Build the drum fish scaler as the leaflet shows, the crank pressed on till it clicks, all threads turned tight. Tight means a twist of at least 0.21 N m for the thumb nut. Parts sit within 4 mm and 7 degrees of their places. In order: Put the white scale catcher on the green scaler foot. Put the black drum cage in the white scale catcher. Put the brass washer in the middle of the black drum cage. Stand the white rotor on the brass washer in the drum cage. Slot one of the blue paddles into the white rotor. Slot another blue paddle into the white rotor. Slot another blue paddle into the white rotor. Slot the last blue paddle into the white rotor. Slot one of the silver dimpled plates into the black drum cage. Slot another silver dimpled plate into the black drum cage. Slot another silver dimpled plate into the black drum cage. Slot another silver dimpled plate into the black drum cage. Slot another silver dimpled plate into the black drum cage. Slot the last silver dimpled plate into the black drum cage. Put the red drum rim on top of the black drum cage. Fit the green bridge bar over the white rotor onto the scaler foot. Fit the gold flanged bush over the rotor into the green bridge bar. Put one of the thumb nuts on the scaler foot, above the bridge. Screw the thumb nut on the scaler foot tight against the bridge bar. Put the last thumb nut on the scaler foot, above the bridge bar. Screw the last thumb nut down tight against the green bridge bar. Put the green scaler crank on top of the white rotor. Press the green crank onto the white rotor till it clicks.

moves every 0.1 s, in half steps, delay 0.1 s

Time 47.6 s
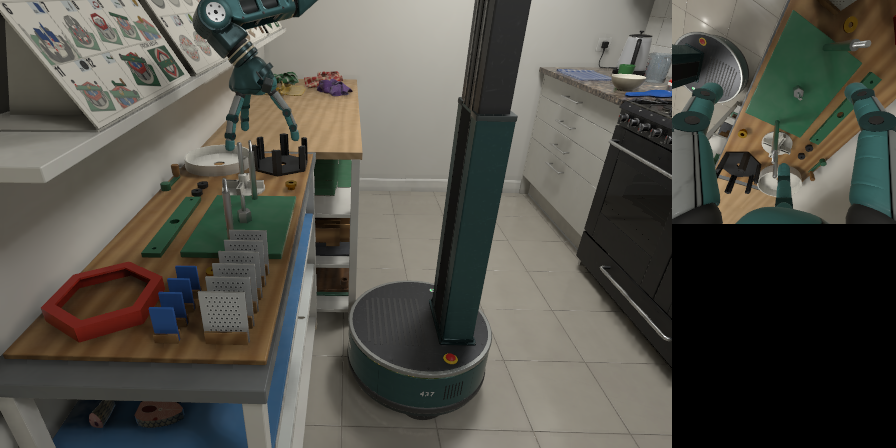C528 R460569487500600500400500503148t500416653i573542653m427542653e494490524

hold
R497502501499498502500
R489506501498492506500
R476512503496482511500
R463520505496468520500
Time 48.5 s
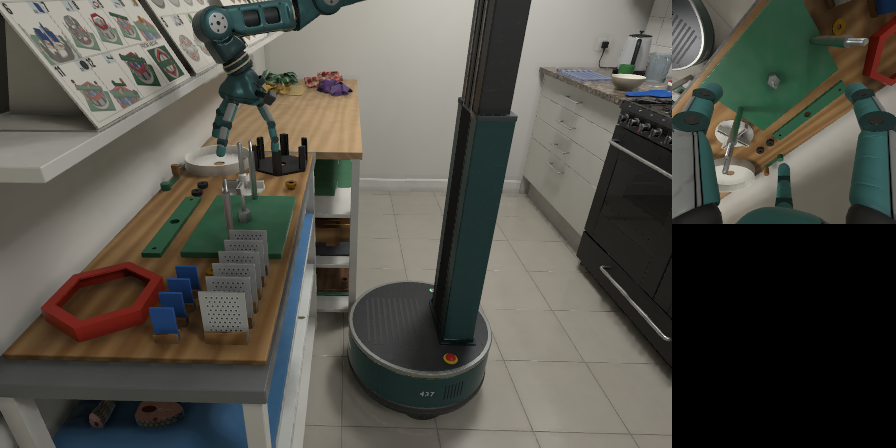C528 R447574489480598492409479466148t500416653i573542653m427542653e495499525

R455512517510440527500
R464508520512444521500
R474506521514452515500
R481504519515464511500
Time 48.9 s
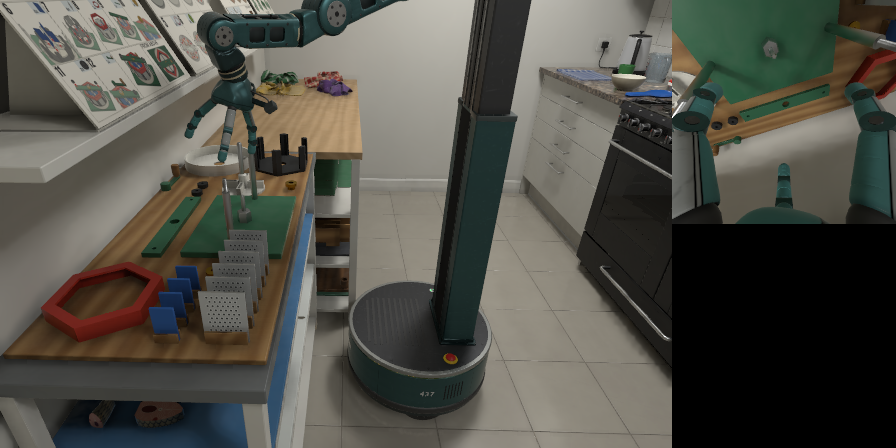C528 R438577493469594487436469429148t500416653i573542653m427542653e498509526

R489502515512474508500
R495500509507486504500
hold
hold
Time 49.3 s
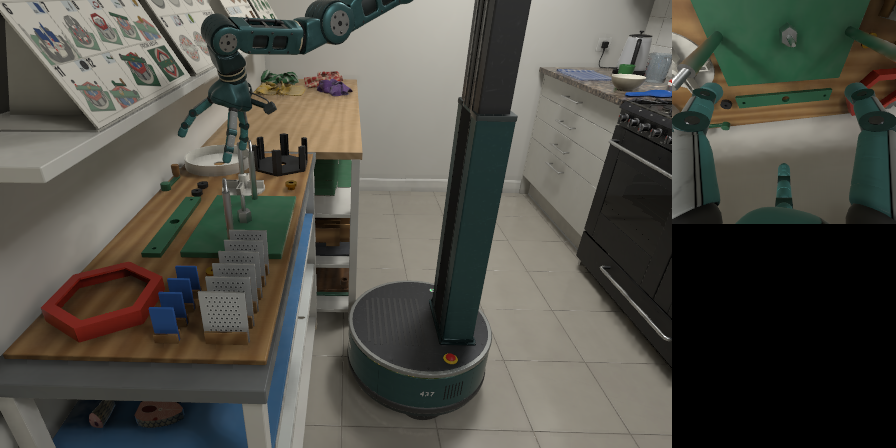C528 R436577495466593488451472418148t500416653i573542653m427542653e499514527

hold
R496502511504492501500
R491502522508482502500
R489502534512474502500
R489502541515468501500
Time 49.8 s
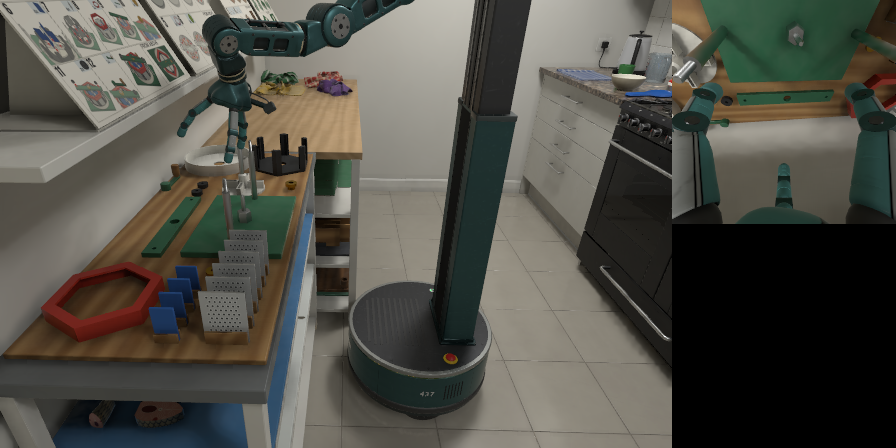C528 R435577498466593489456474414148t500416653i573542653m427542653e500516528

R493504548516466501500
R497502554518468502500
R500500557519468500500
R504496558517470499500
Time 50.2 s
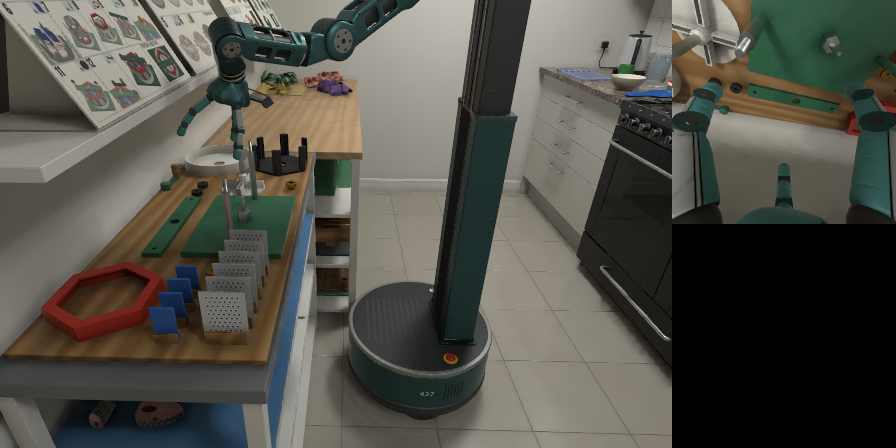C528 R433578509468595493482486403148t500416653i573542653m427542653e503527534

R505496550515478501500
R507496538510484501500
R505496518
R503500505503498499500
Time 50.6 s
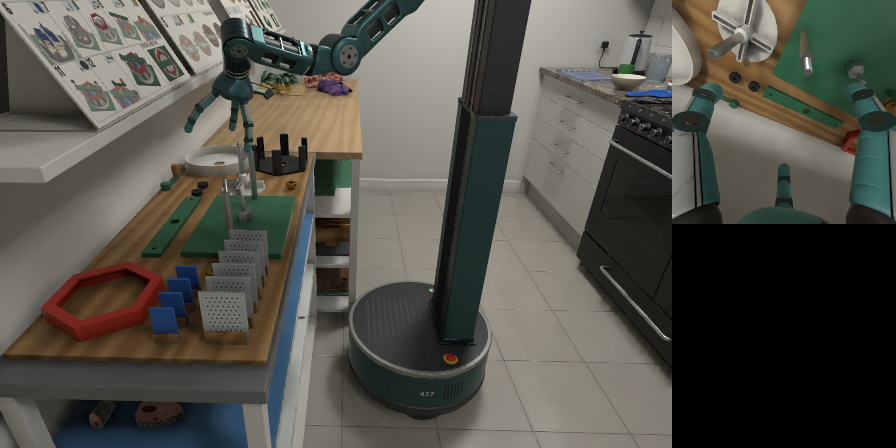C528 R434577518469595496497495400148t500416653i573542653m427542653e506534538

hold
hold
hold
hold
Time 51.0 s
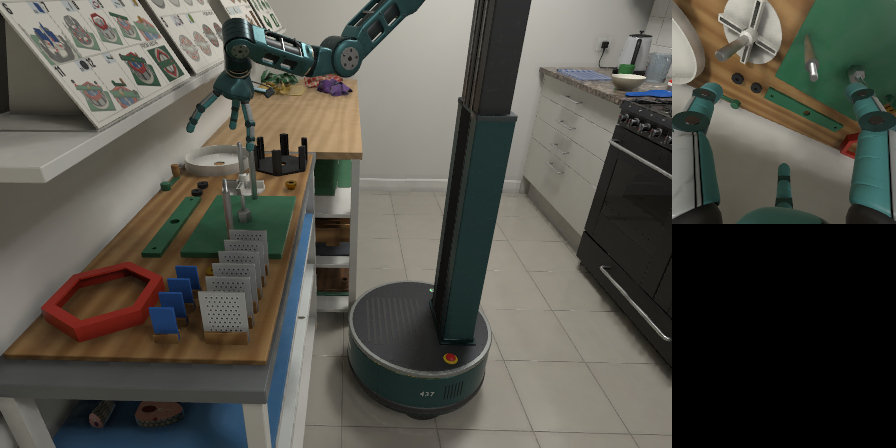C528 R434577519470595497497496400148t500416653i573542653m427542653e506534538

Rt500498499i502501499m498501499
Rt500492496i507504496m493504496
Rt500484490i515508491m485508491
Rt500480486i519511487m481511487
Rt500482487i516509488m484509488
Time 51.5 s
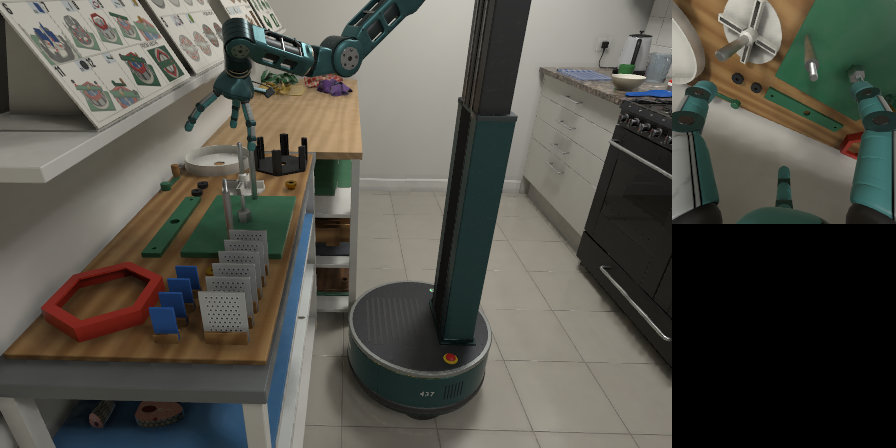C528 R434577519470595497497496400148t500404646i582547647m418547647e506534538

hold
Rt500497496
hold
hold
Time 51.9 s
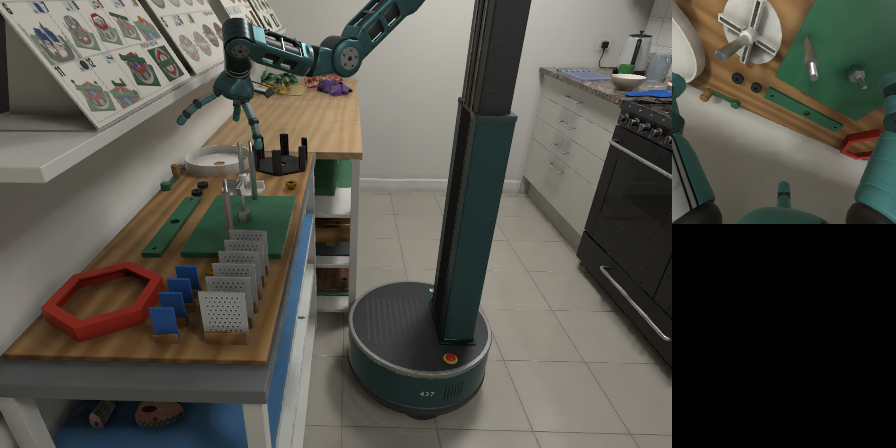C528 R434577519470595497497496400148t500391635i594555638m406555638e506534538

R503498516502492501500t500510509i494497503m506497503
R505496535506484500500t500512510i489494507m511494507
R508494553510478501500t500512510i489494508m511494508
R507490563512474502500t500510507i490494508m510494508
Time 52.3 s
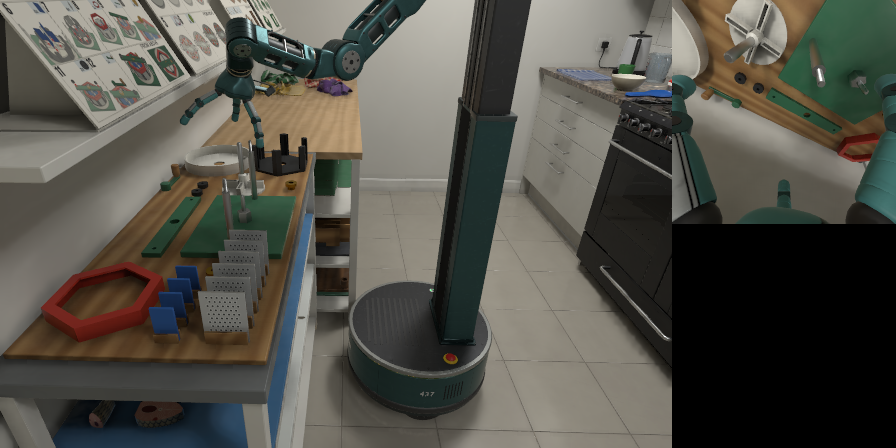C528 R435576522470595497503498400148t500399642i590552640m410552640e508537540

R504488573513470500500t500503502i495497504m505497504
R498486577513468500500t500503502i495497504m505497504
R492486569513472500500t500498498i498499501m502499501
R487488559510476501500t500505502i490494505m510494505
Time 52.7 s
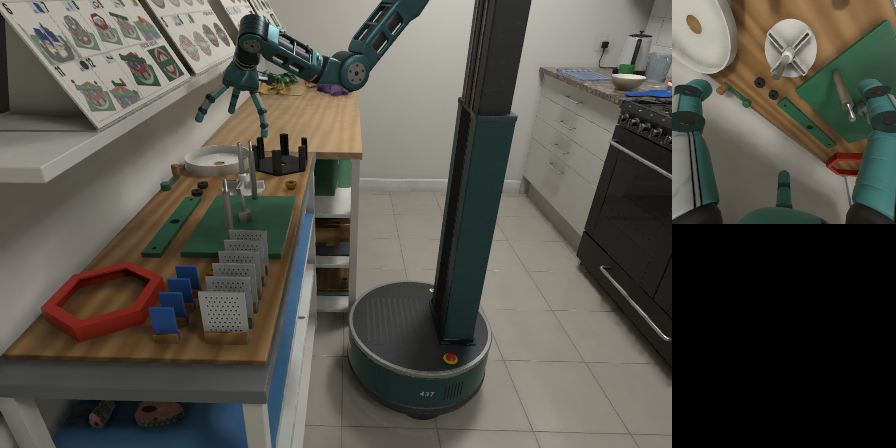C528 R435574538470595499525506403148t500407647i581547647m419547647e512545548

R485490546508482501500t500501501i499499501m501499501
R487494534506488502500t500504502i494497503m506497503
R492496518504494501500t500510504i488493505m512493505
Rt500499500i503501499m497501499
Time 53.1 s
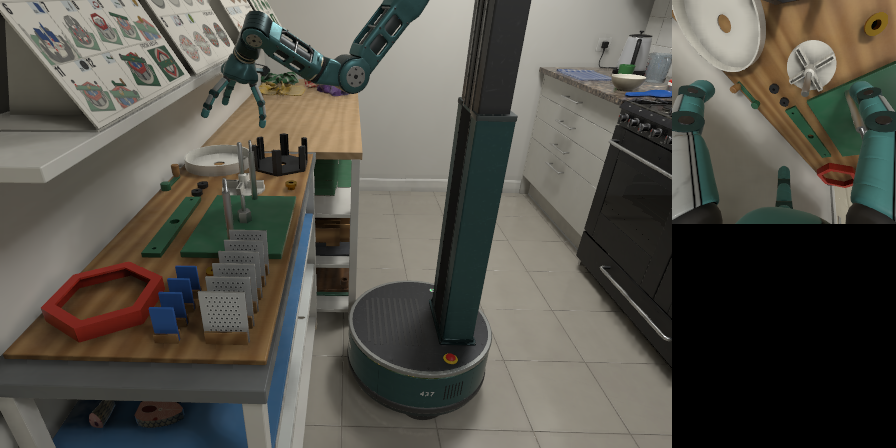C528 R433572548470595500538512409148t500409649i576544650m424544650e512547554

R500498500t500497499
hold
hold
hold
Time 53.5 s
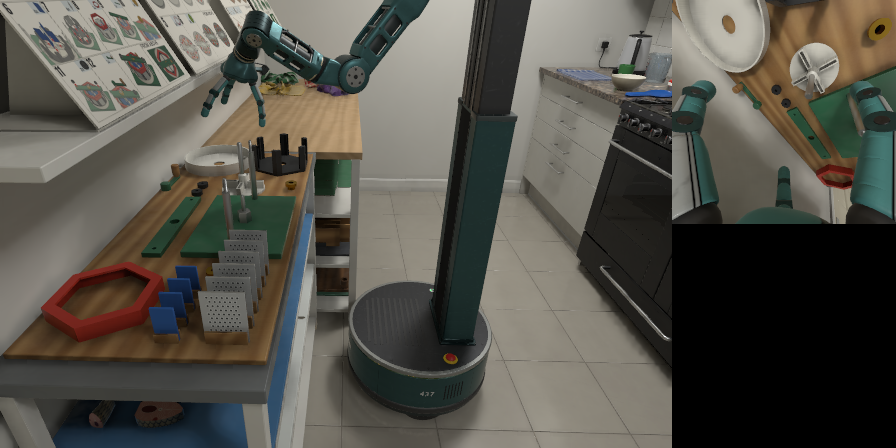C528 R432571549470595501539513409148t500410649i577545650m423545650e512547554

R500502500
R500510500e500508500
R500522500e500522500
R500534500e500536500
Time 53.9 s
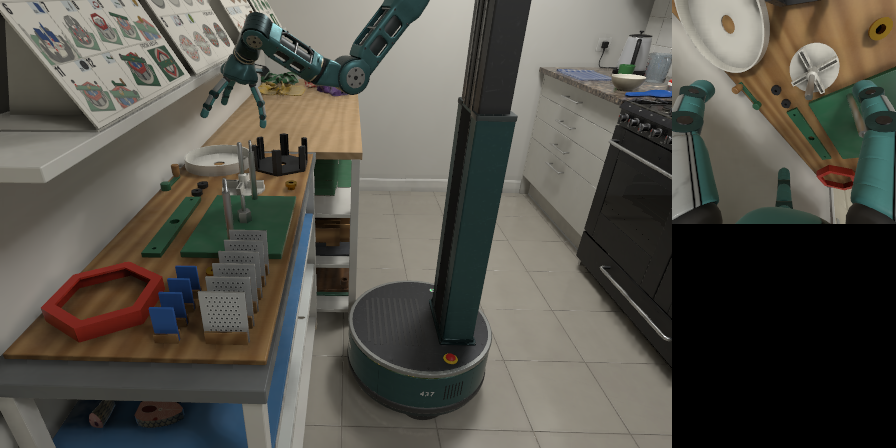C528 R432573549469595501539513409148t500409649i578545649m422545649e512548554

R500544500e500542500
R500554500e504546501
R500550500e502544501
R500542500e500542500
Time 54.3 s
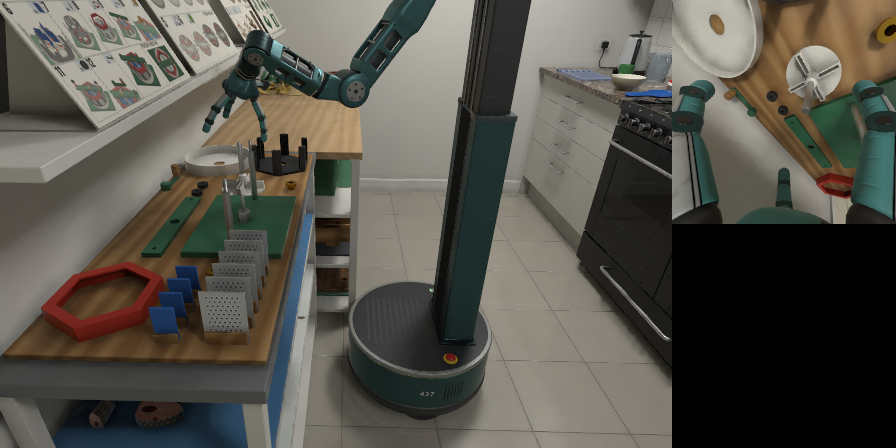C528 R432583549470595501539513409148t500409649i578545649m422545649e513556554

R500538500e500540500
R500540500e500540500
R500542500e500542500
R500542500e500542500
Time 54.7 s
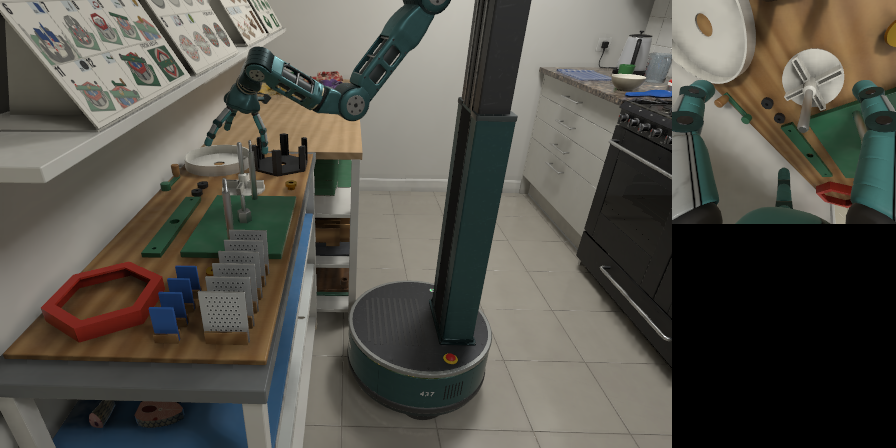C528 R432592549469595501539513409148t500409649i578545649m422545649e513565554

R500542500e500542500
R500540500e500542500
R500540500e500542500
R500540500e500542500
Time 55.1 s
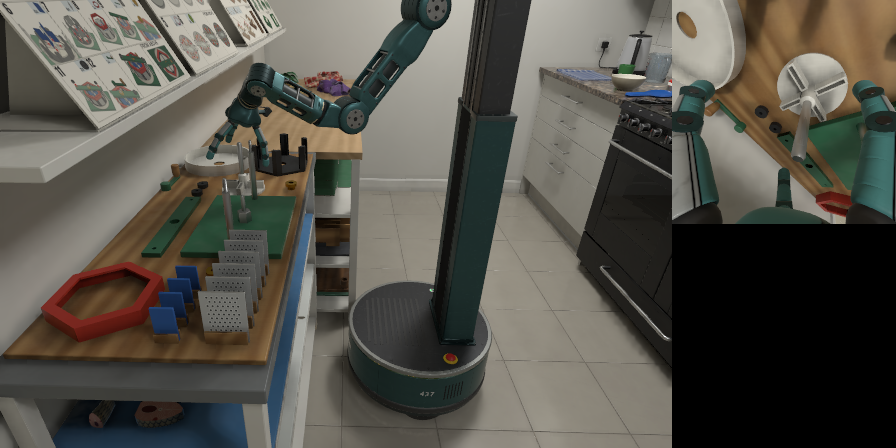C528 R432601549469595501539513409148t500409649i578545649m422545649e513574554

R500536500e498540499
R500526500e496536499
R500512500e496520499
hold
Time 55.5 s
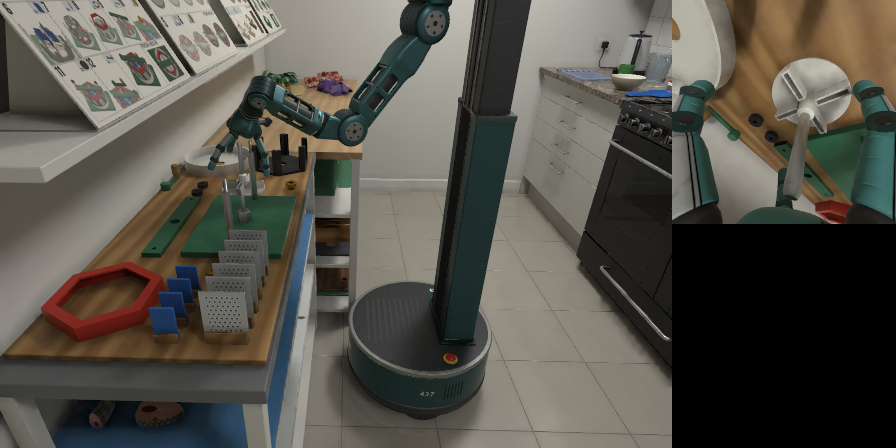C528 R432608549470595501539513409148t500409649i578545649m422545649e513583554

hold
hold
hold
R488498517502494501500
R473494537504486499500
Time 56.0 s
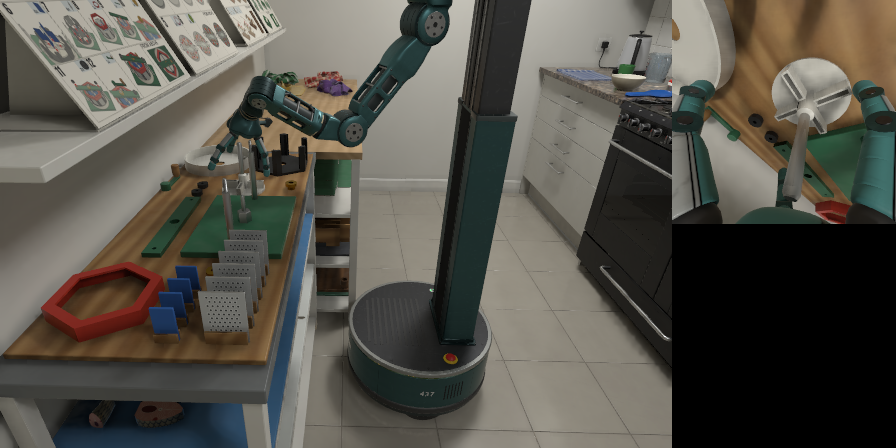C528 R432608549469595501540513409148t500409649i578545649m422545649e512584554

R456492557506482500500
R442492569506478500500
R435494576508476501500
R434494579508476502500
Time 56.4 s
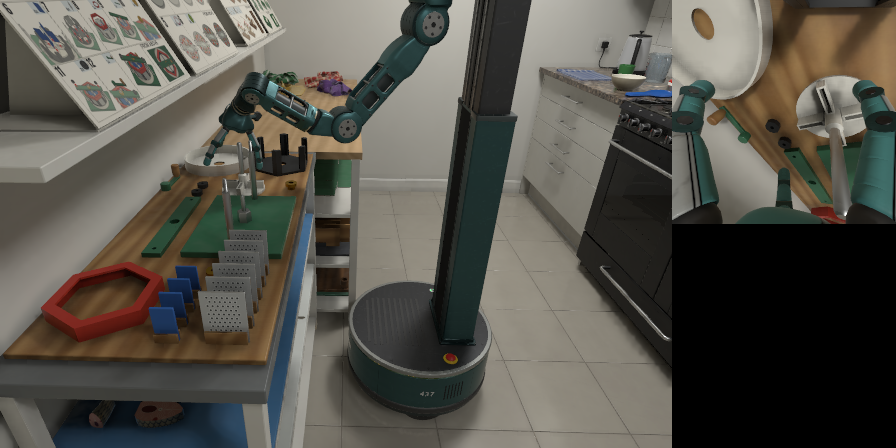C528 R423607560470595501551516415148t500409649i578545649m422545649e508581559

R443496576508480502500
R455500572506482502500
R468502565506484502500
R477504564506484502500
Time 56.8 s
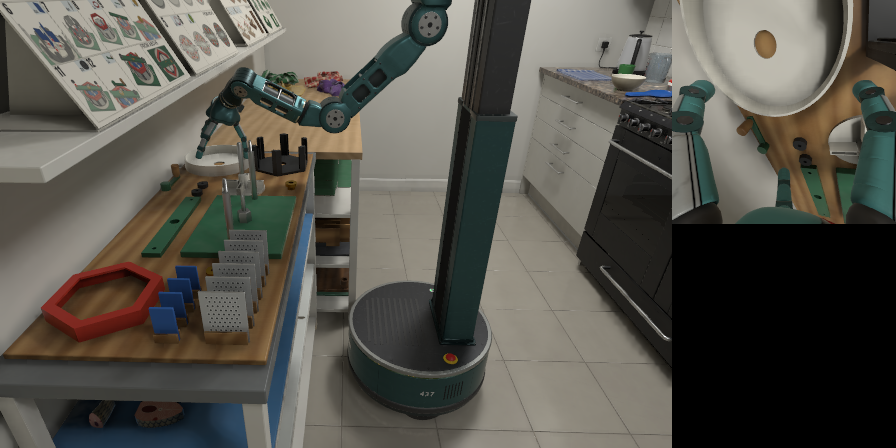C528 R411606576470595501563521425148t500409649i578545649m422545649e502577568

R484506568504484501500
R488508574504484501500
R493510565504486501500
R498508550504490501500
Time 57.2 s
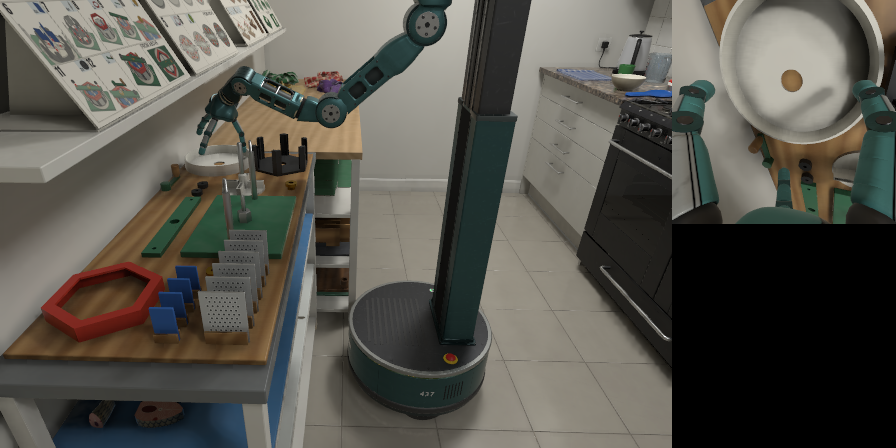C528 R407607591469595500572523434148t500409649i578545649m422545649e500576576

R500504525
R500502506502498501500
R500500500
hold
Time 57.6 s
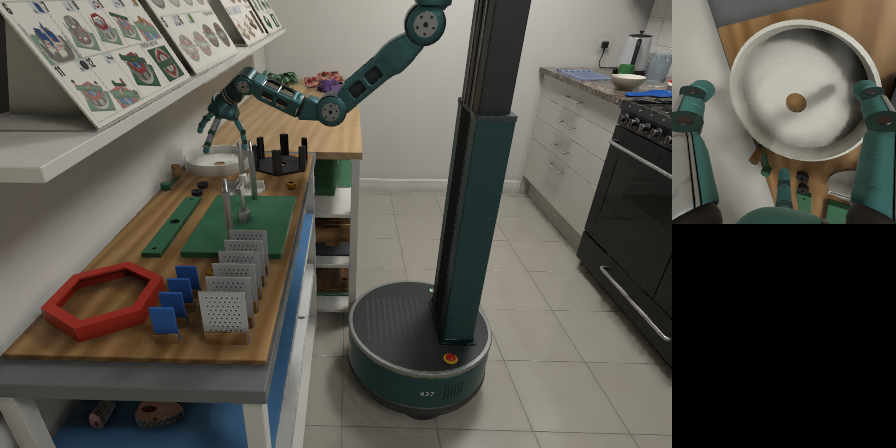C528 R407608598469595501575525439148t500409649i578545649m422545649e501576580

R500502500499500497500
R501514498499500491500
R498526499499502483500
R496534499501502479500
